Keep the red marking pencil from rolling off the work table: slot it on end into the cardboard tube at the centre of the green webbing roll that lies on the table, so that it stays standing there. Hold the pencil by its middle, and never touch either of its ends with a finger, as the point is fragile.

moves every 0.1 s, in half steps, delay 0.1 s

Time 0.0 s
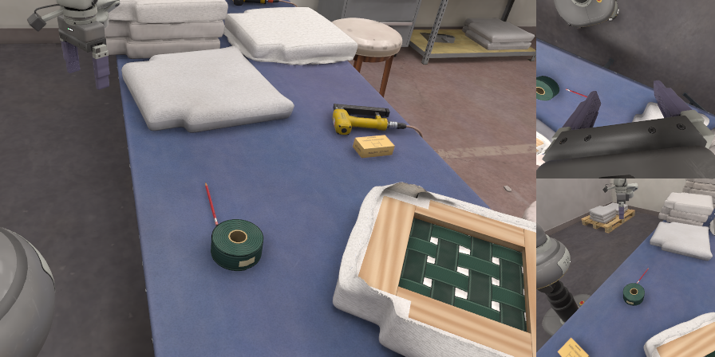C537 R413631495500600500421500562094e399524427

hold
R505502499497498501500
R515506498497492501500
R534516497492484502500
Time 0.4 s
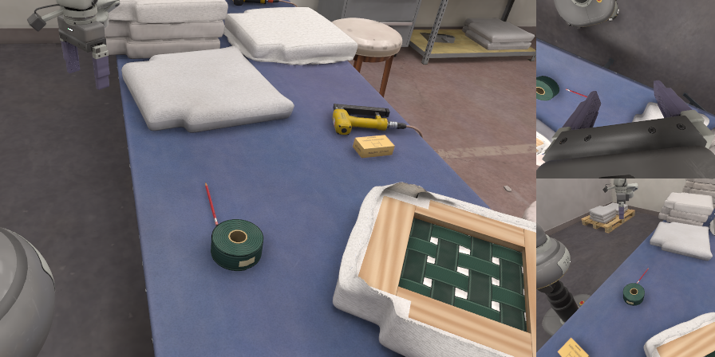C537 R413631495500600500421500562094e399524427

R559530495486476504500
R586544493482470503500
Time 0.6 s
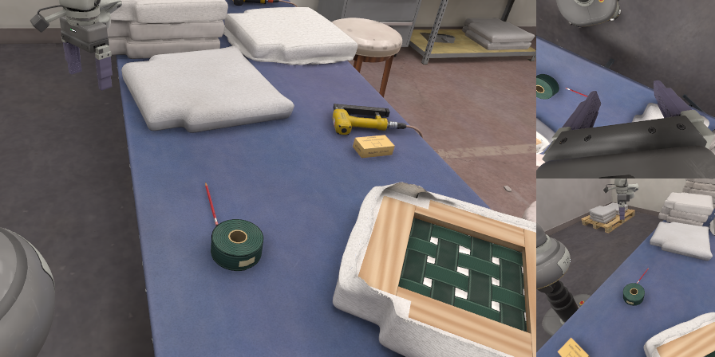C537 R415631495500600498420501559094e400525428

R609556493479466504490
R624564490479464504500
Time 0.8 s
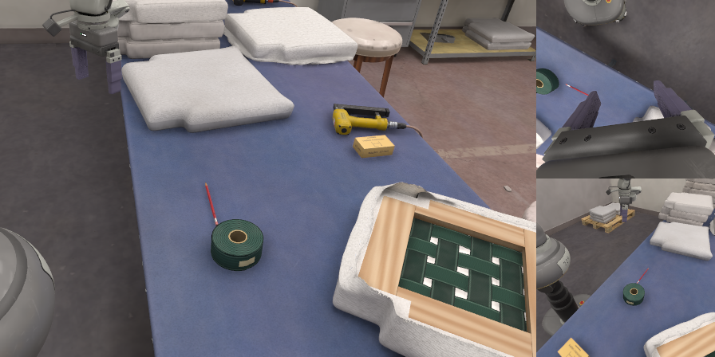C537 R420634495499600494415503553094e403528431

R633570488478462506490
R635574487478462506500
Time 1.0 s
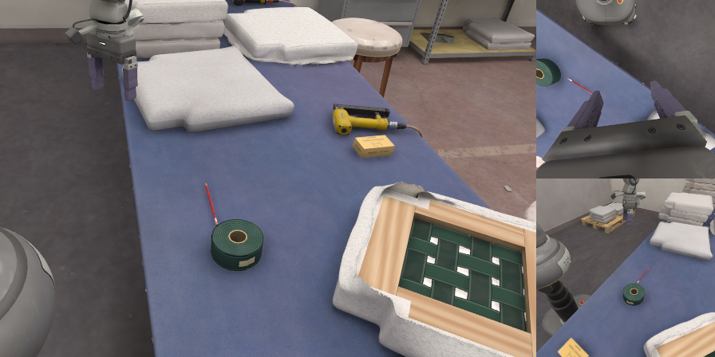C537 R430639494499599488411505545084e409533435

R634576486479462504488
R632580485479462504500
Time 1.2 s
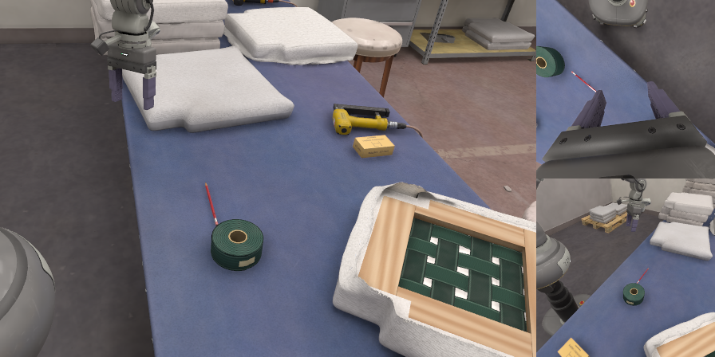C537 R440645493499598482406505535074e415540438

R630582484479462504491
R629588483479464504500
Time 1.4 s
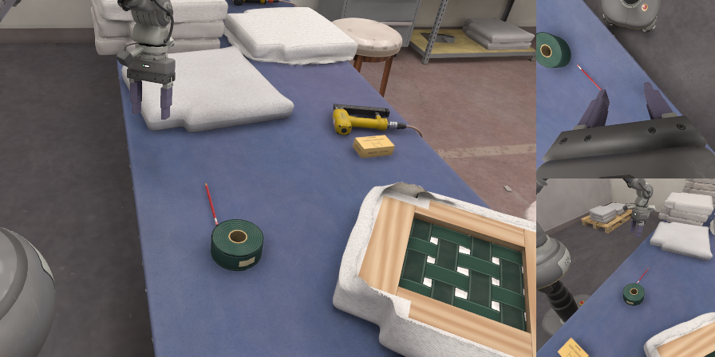C537 R450650492500597476403506525062e421547442

R625592481479464504495
R620598478479464504500
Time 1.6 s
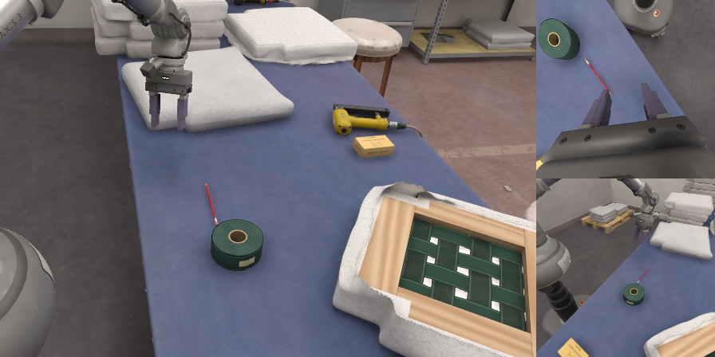C537 R460657491501596470401506515053e427556444

R612602476479462504500
R599606475480462502500
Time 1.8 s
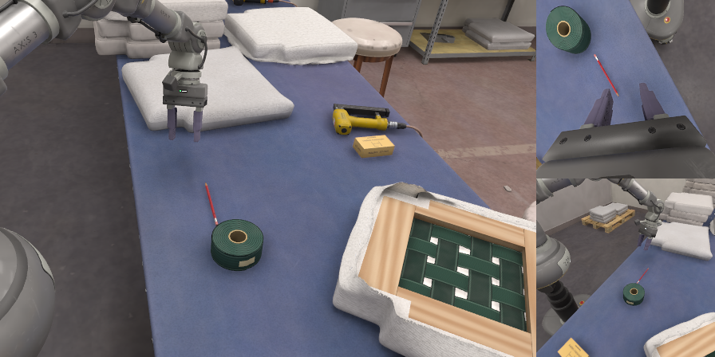C537 R470664490503594465400505505048e432567446

R582606472480462502500
R562596474480464502500
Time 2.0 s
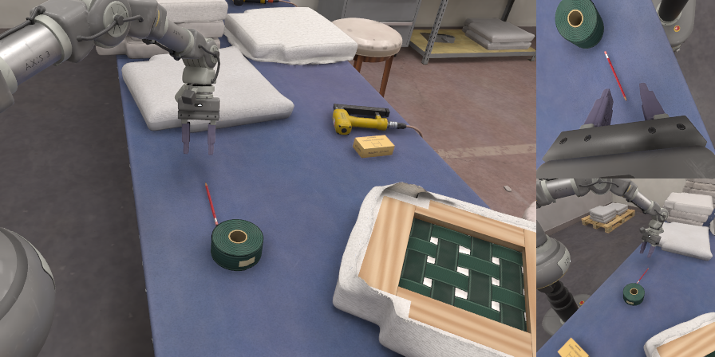C537 R478672488505592460400503495048e437578447

R539580477483470501500
R524556484487476502500
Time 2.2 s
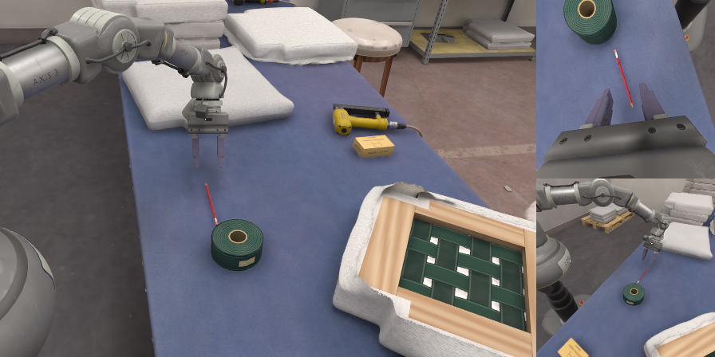C537 R483680486509589456401502485048e439589448

R512536488493484500500
hold
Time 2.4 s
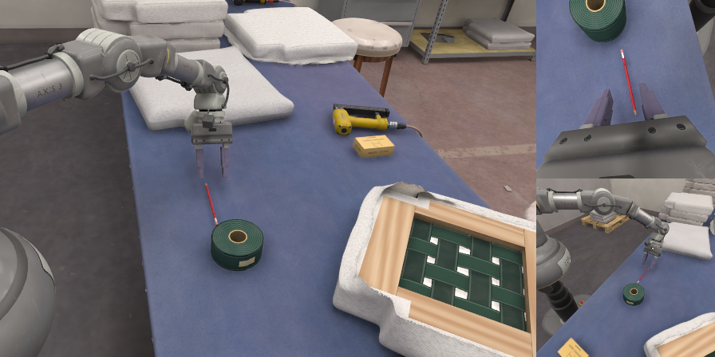C537 R486686485511587453403501478048e439597447

hold
hold
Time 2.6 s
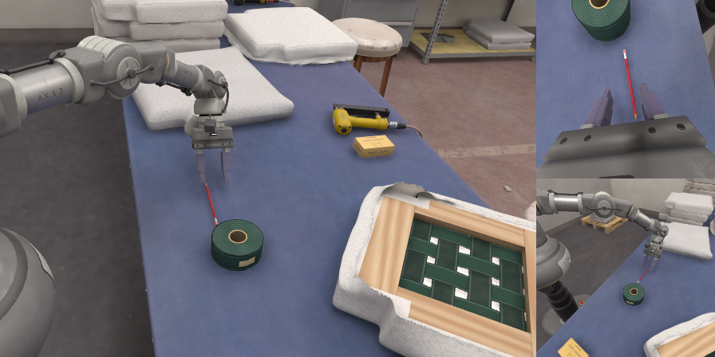C537 R486688484513587452403500474048e439599447

hold
R500500500500500500493
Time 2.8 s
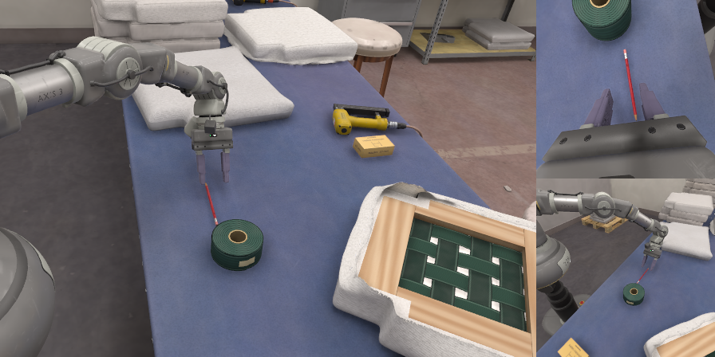C537 R487688484513587452403500474048e439599447

R498506496
R496514491500500500481
R493528480
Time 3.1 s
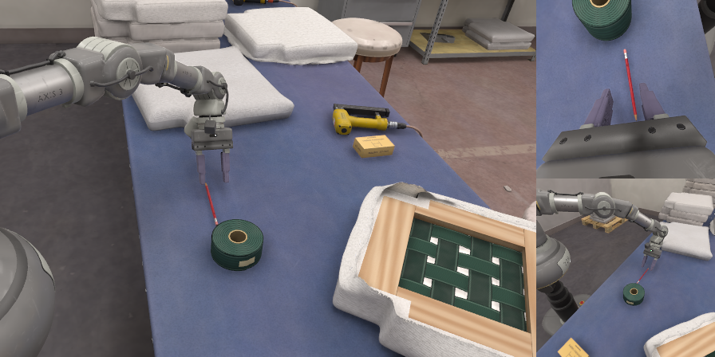C537 R487688484513587452403500474048e439599447

R493538473500500500490
R497546470
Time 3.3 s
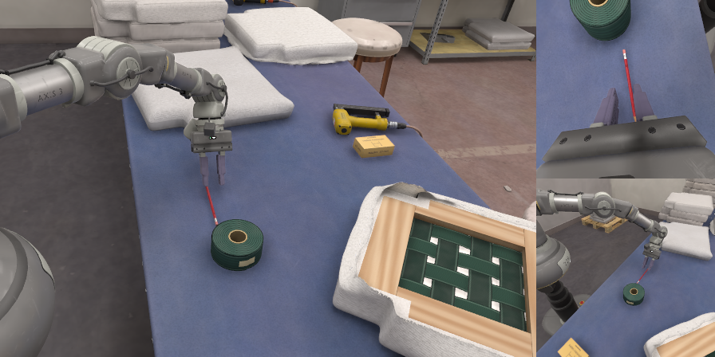C537 R486690483513587452403500474029e439599447

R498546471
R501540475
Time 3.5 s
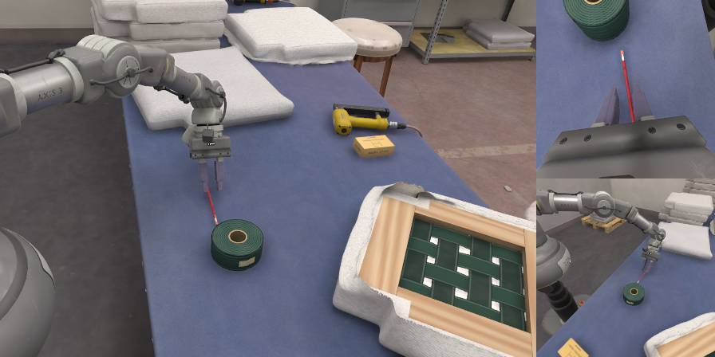C537 R486693480513587452403500474026e439599447

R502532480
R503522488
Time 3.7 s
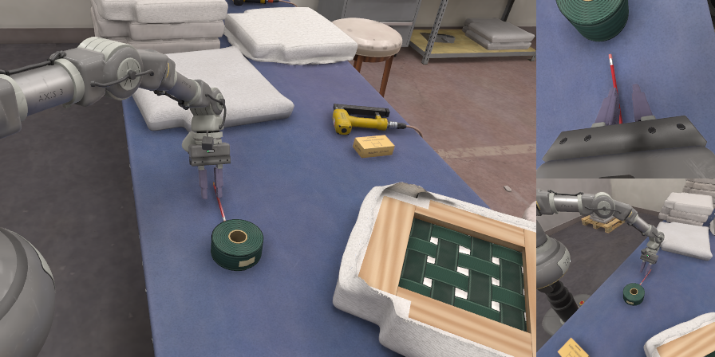C537 R486697478513587452403500474026e440599447

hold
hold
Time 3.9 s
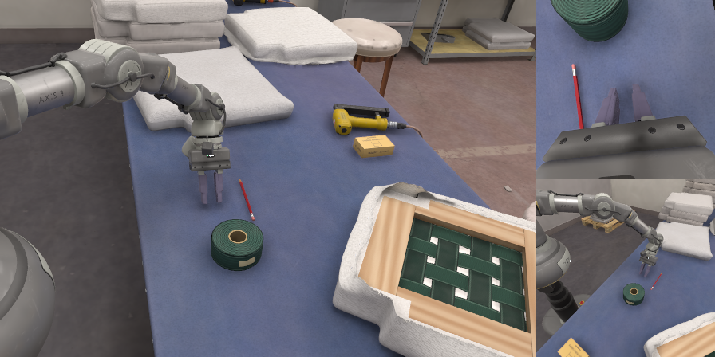C537 R486699477513587452403500474026e440600447

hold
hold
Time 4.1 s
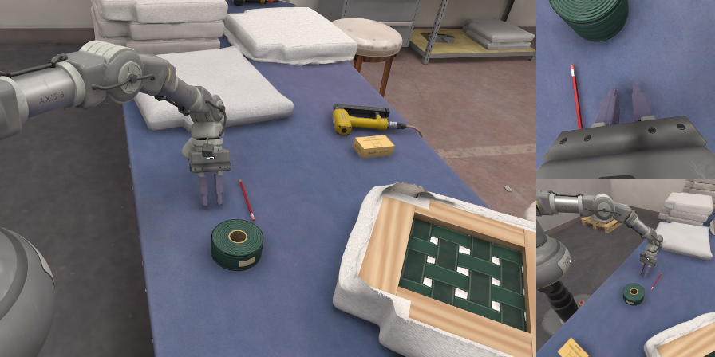C537 R486700477513587452403500474026e440601447

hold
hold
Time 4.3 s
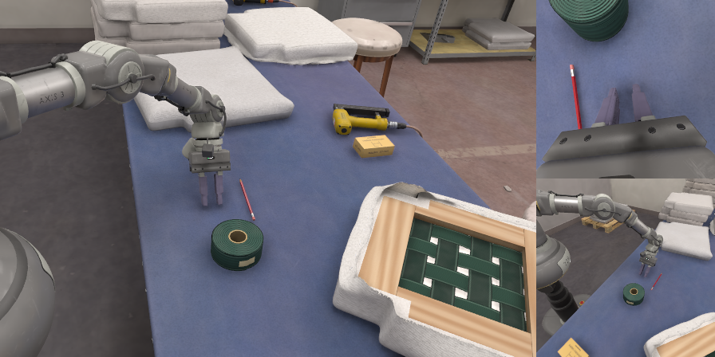C537 R486700477513587452403500474026e440601447

R503488499
R506474501502500501500
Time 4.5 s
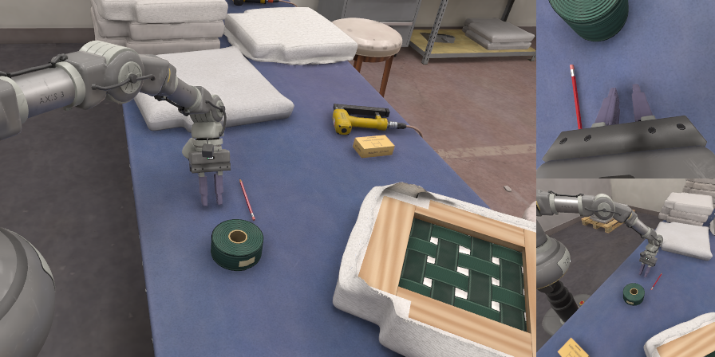C537 R486700477513587452403500474026e440601447

R516450505506500501500
R525428508512500503500
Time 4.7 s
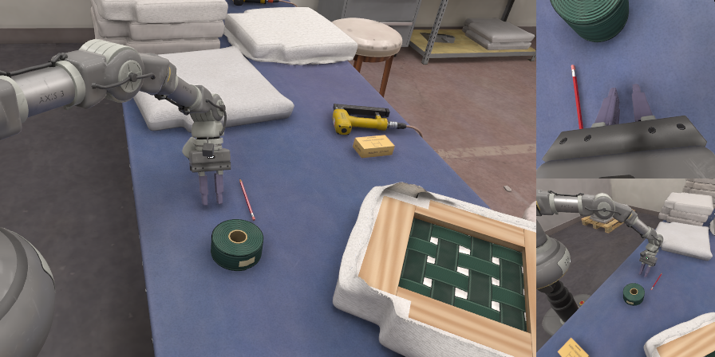C537 R487698477513587452403500474026e440600447

R538414514519502504500
R551408516522502506500
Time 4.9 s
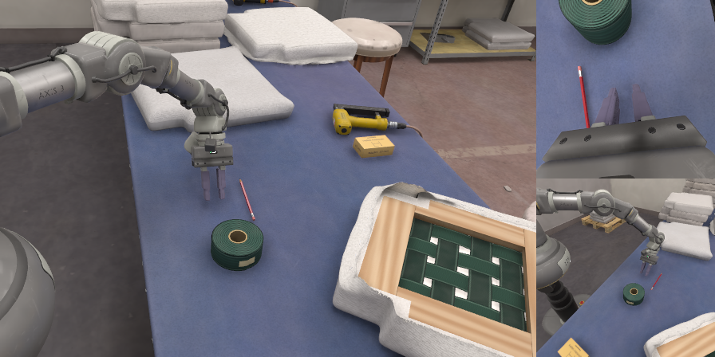C537 R488694478513588454404500474026e441595446

R564412522524502507500
R573418522522502506500
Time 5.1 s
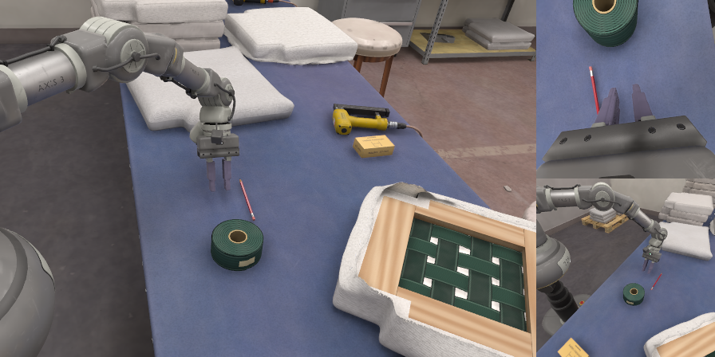C537 R491687479511591459403500474026e443588445

R577434523
R576450522
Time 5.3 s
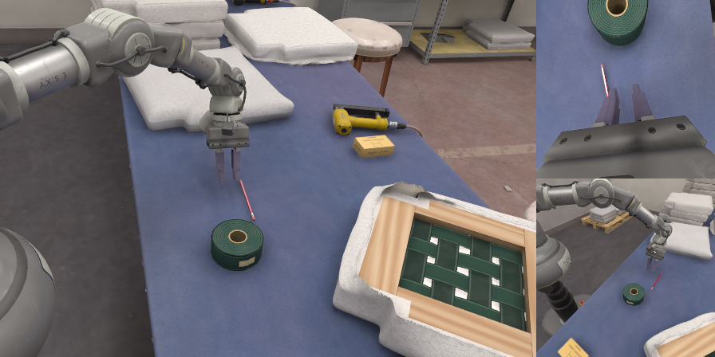C537 R497680481509593465403500475026e447585442

R561470515504500500500
R542484511
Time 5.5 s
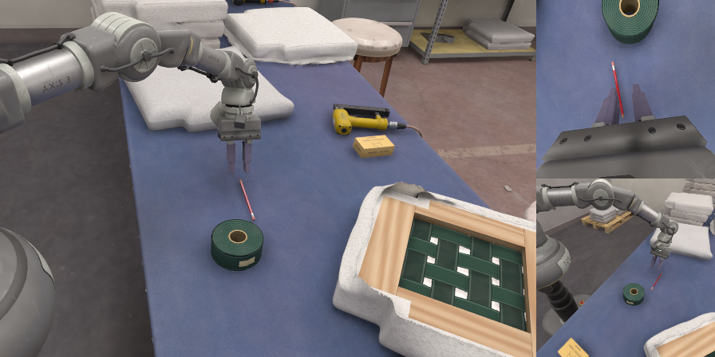C537 R503676482508594468403500475026e450587440

hold
hold
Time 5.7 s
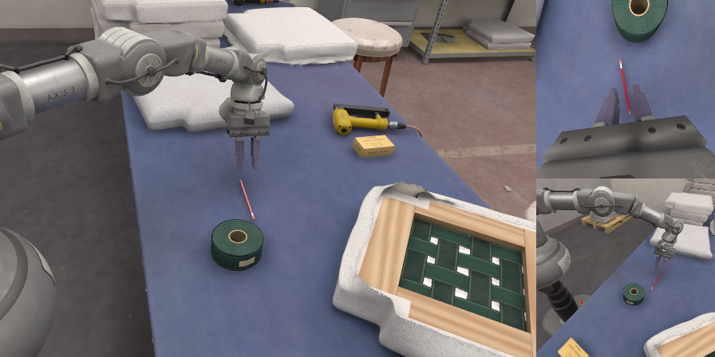C537 R507674484508595469403500475026e451592439

hold
hold
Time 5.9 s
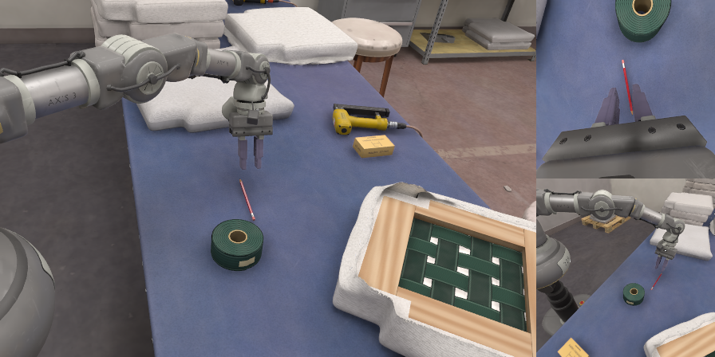C537 R508674484508595469403500475026e452595439

hold
R500500500
R500508500
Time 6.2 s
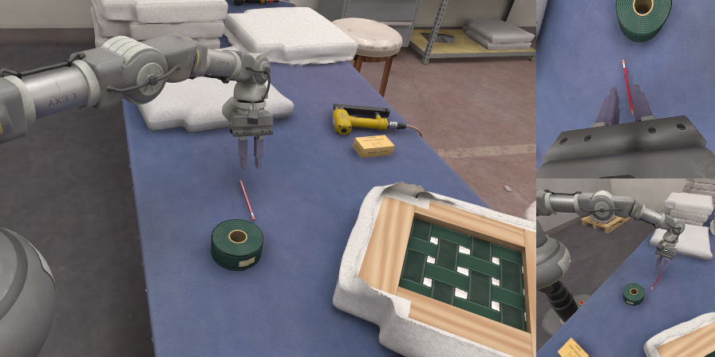C537 R508674484508595469403500475026e452595439

R501522498
R501528498
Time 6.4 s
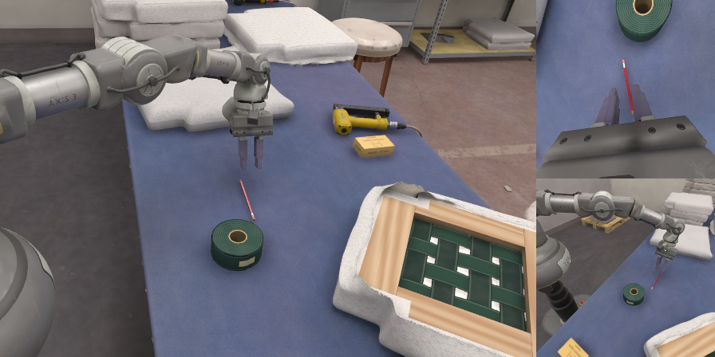C537 R508674484508595469403500475026e452595439

hold
hold
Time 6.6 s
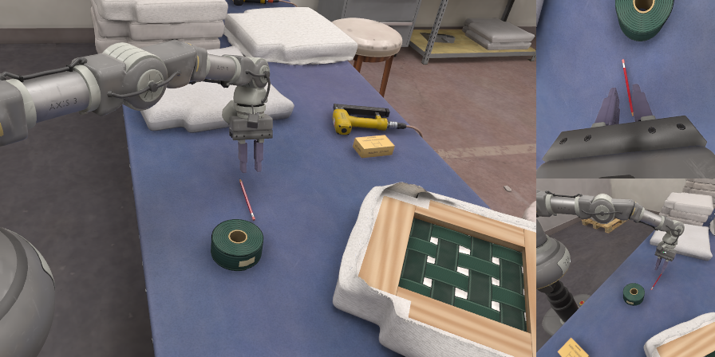C537 R508677484508595469403500475026e452598439

Re501506503
R498512499
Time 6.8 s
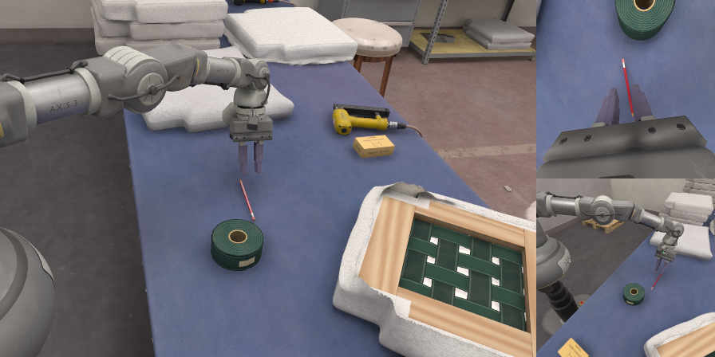C537 R508678484508595469403500475026e452599439

hold
hold
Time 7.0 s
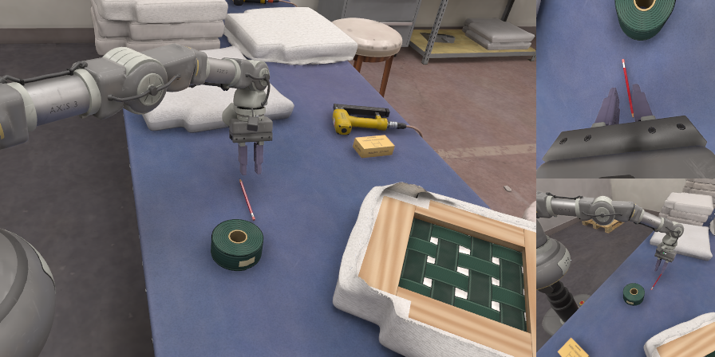C537 R508678484508595469403500475026e452600439

hold
hold
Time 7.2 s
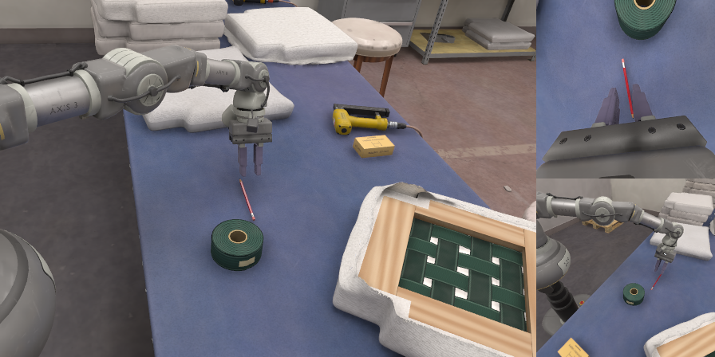C537 R508679484508595469403500475026e452600439

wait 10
R500498500
Re500496500
hold
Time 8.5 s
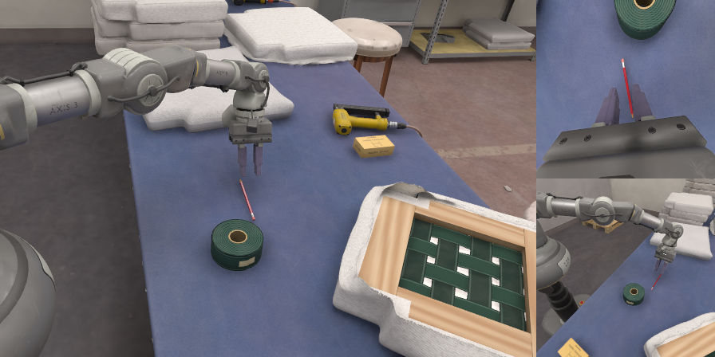C537 R508679484508595469403500475026e451600439

Re499494502
Re497496501
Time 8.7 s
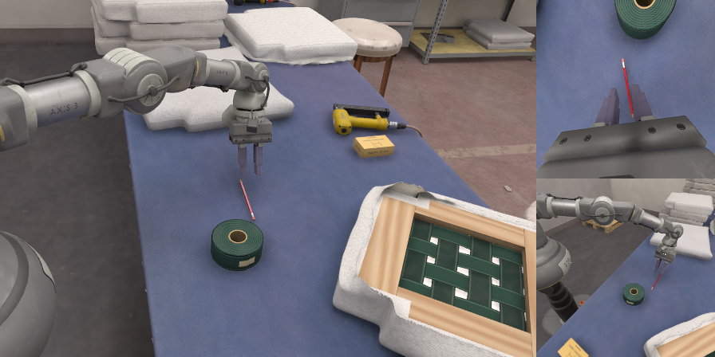C537 R508679484508595469403500475026e452600439

R498496499e499498502
Re498500499
